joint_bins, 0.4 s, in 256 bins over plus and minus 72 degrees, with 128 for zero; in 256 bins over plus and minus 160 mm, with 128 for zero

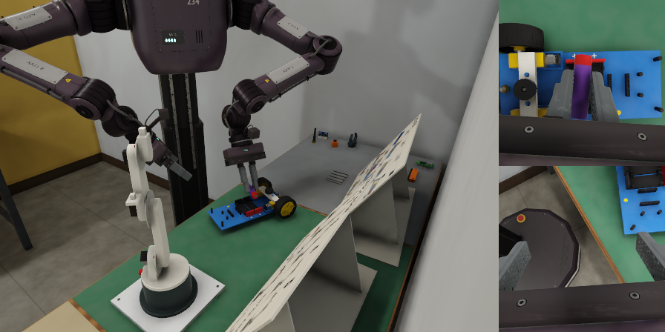R joints 62 63 -97 119 -40 4 -142, 322 -81 146, -9 64 -77, 99 15 0, 110. L joints 61 37 -101 111 -57 -59 -26, 422 101 95, 48 3 -87, 5 -100 -1, 17. Torso joints 834. Base. Camera 1122 -178 546, -83 33 -45, 36 93 0

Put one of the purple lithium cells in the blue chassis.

128 128 128 128 128 128 128 255 121 117 130 115 127 122 137 20 128 128 128 128
